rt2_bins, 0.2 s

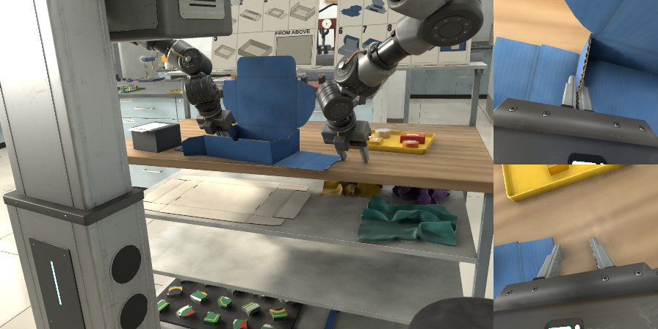R 529 -278 16, 59 -6 -81, -7 -100 2, 50. L 538 134 18, 50 -3 -86, -5 -100 0, 2. Base. Camera -507 -583 331, 81 50 -29, 51 -86 -5

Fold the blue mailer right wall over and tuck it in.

0 129 132 128 128 128 128 138 128 128 128 128 128 128 255 128 128 128
